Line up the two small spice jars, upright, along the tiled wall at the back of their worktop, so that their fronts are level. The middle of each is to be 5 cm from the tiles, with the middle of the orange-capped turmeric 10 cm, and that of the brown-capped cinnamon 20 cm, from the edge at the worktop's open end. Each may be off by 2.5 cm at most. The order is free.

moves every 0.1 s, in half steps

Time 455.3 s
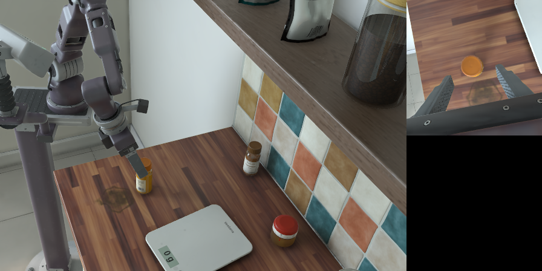C541 R476715466531594515545500411076e443613504

R523578511
R522576511
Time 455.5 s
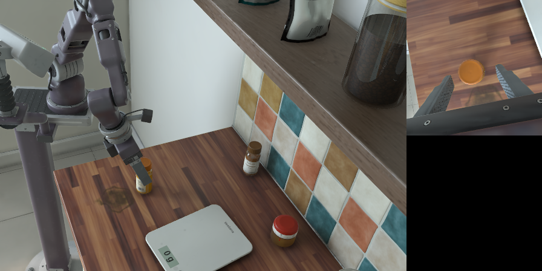C541 R478722467531594516545500411076e447616501

R518564509
R516552509
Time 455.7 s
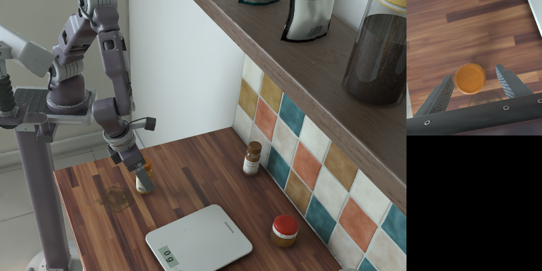C541 R480729468531594516545500411076e450619498

R511534504
R507522503
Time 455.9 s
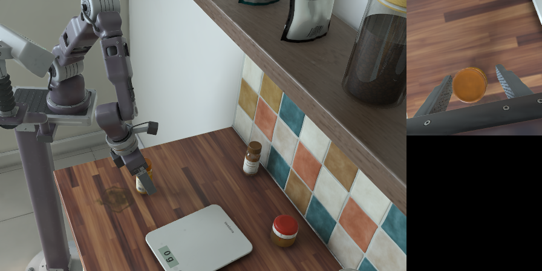C541 R481732468531594515545500411076e452621496

hold
R502504501
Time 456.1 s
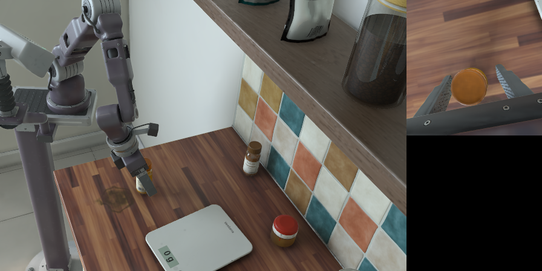C541 R481733469531594515545500411076e452622496

hold
hold
R500500500500500500462
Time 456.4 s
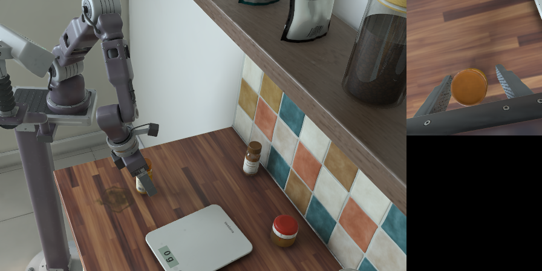C541 R481733469531594515545500411076e452622496

hold
hold
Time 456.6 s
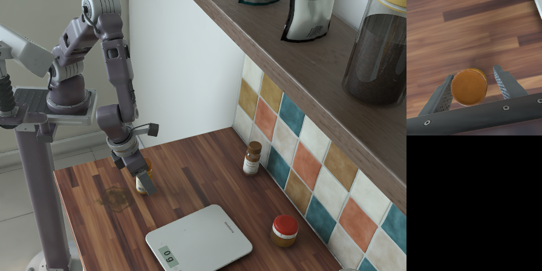C541 R481733469531594515545500411068e452622496

hold
hold
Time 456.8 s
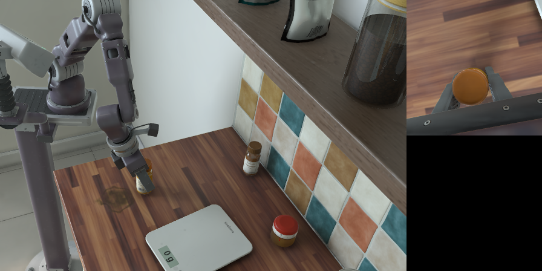C541 R481733469531594515545500411041e452622496

hold
R501492503
R505480504500500500495
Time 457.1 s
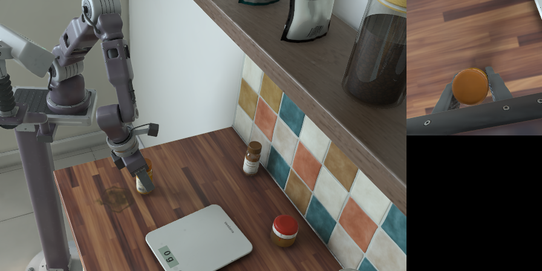C541 R481733469531594515545500411041e452622496

R521464517
R547454534
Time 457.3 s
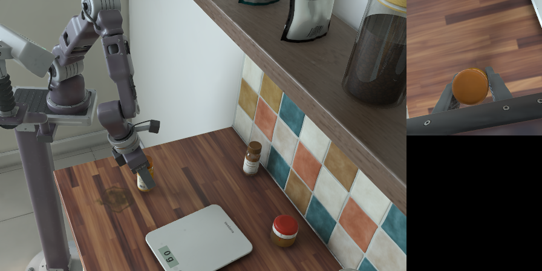C541 R482730470531594515545500411041e452620498

R572452552
R588460565
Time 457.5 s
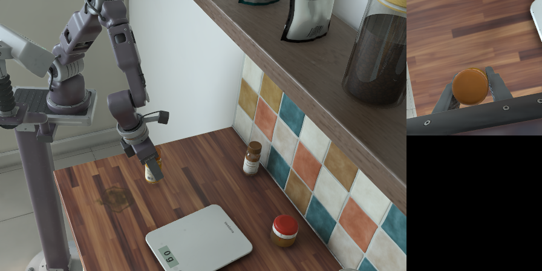C541 R488725474530594515545500411041e453618504

R597472571
R600482572
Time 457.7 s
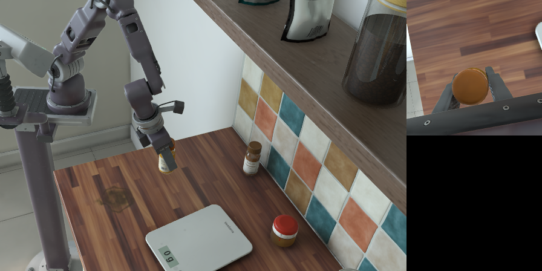C541 R497722481530594515545500411041e456617510

R600488572
R602492575
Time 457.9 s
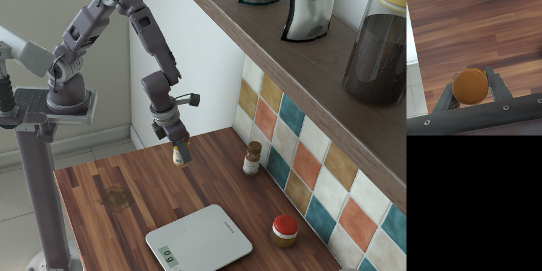C541 R507721488530594515545500411041e459617515

R602496575e547518551
R602500575
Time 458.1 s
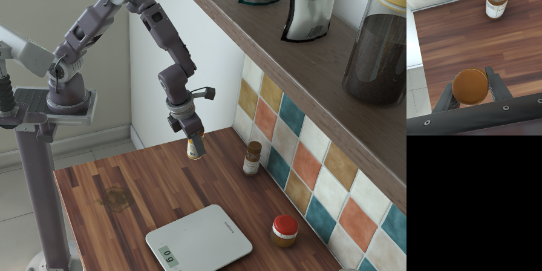C541 R516720495530594515545500411041e463619520

R602504575
R600508574
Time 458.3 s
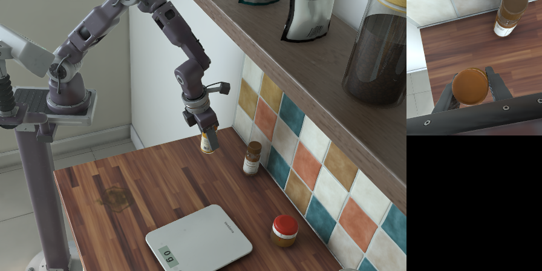C541 R526721502530594515545500411041e468621524

R596514568
R582520558
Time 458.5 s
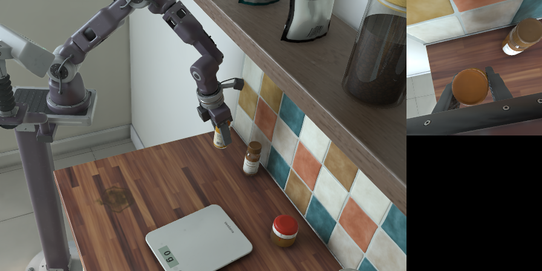C541 R535722509530594515545500411041e473625528

R562522544
R538524528
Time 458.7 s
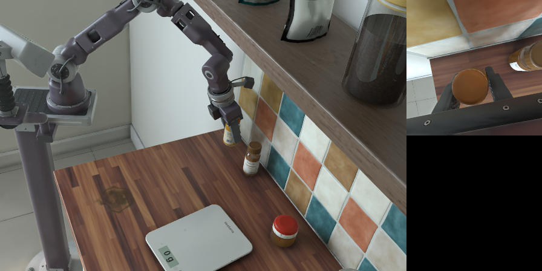C541 R542724514530594515545500411041e477629531

R519518512
hold
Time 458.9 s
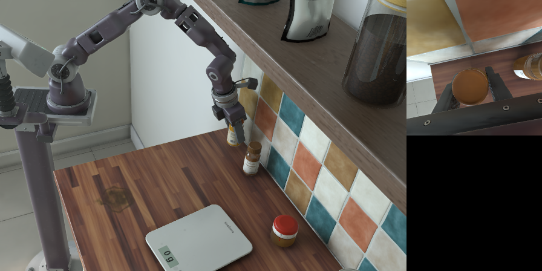C541 R544726515530594515545500411041e478630532

hold
hold
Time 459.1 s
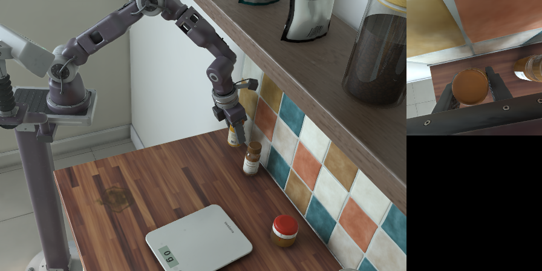C541 R544726515531594515545500411041e479631532

hold
R501518498
R500534500
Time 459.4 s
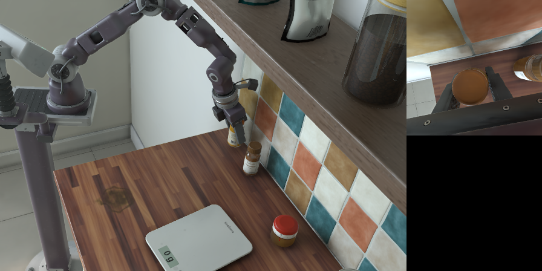C541 R544727515531594515545500411041e479631531

R500538500
R500526500
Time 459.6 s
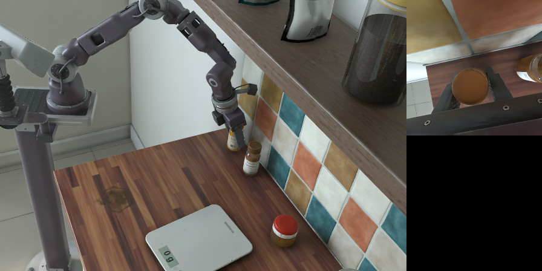C541 R544731515531594515545500411041e480633531

hold
R500504500
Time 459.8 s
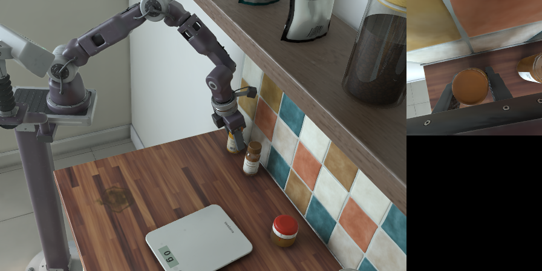C541 R544733515531594515545500411041e481633530

hold
hold
R500500500500500500535
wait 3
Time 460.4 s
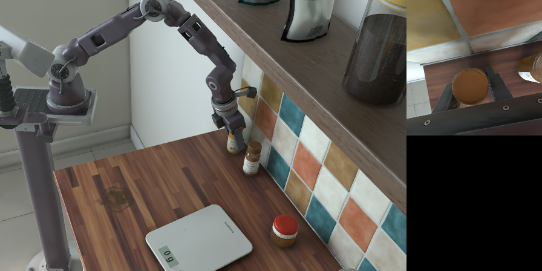C541 R544733515531594515545500411041e481633530

hold
hold
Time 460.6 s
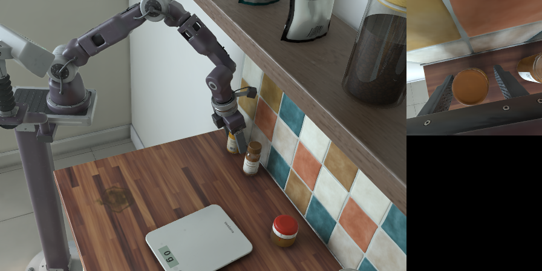C541 R544733515531594515545500411076e481633530

hold
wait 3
R494488498
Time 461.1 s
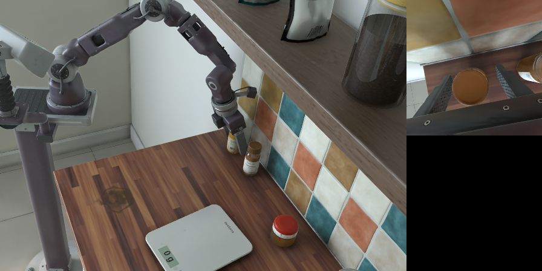C541 R544733515531594515545500411076e481633530

R487470495
R472442484
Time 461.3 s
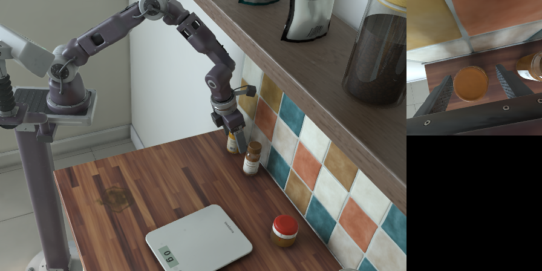C541 R544732515531594515545500411076e480632530

R456424476
R437412469
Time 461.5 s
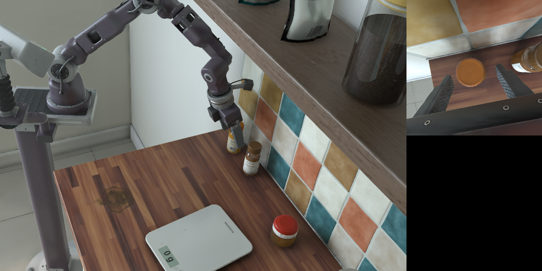C541 R541726513531594515545500411076e475627530

R428414465e432440497
R426426464
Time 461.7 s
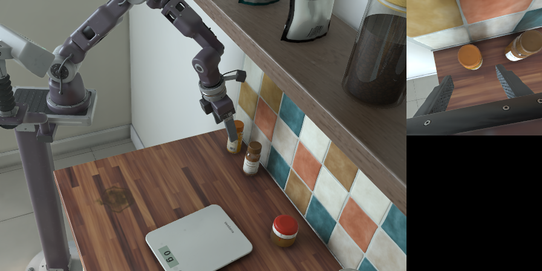C541 R533715509531594515545500410076e468621529

R432440466
R448460475
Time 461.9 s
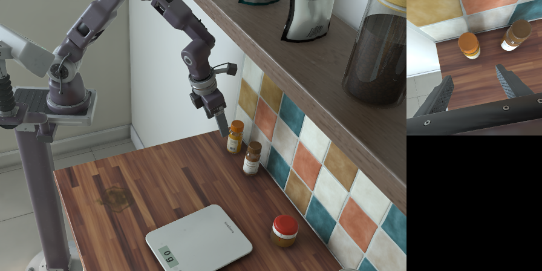C541 R526709506531594515545500411076e462617529

R466474482
R484490491
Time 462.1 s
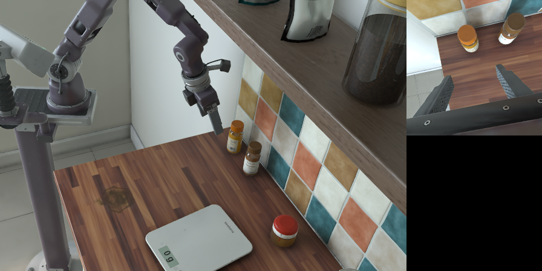C541 R522706504531594515545500411076e459614528

hold
R498500499
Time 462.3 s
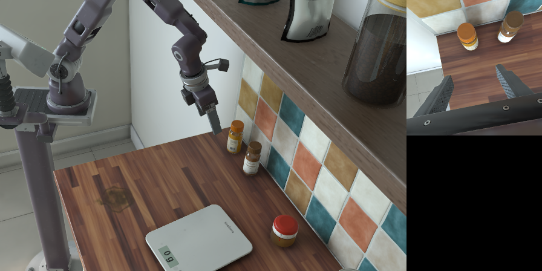C541 R522706504531594515545500411076e459614528

hold
hold
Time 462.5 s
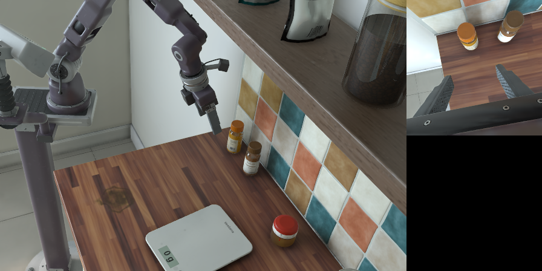C541 R522706504531594515545500411076e459614528

hold
hold
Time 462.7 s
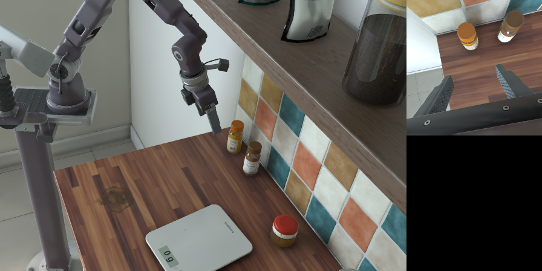C541 R522706504531594515545500411076e459614528

hold
hold
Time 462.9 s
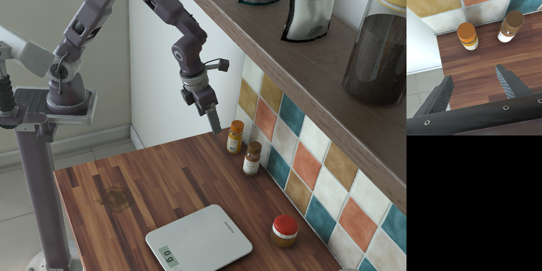C541 R522706504531594515545500411076e459614528

hold
hold
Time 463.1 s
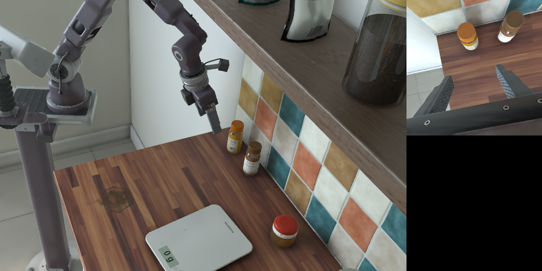C541 R522706504531594515545500411076e459614528

done
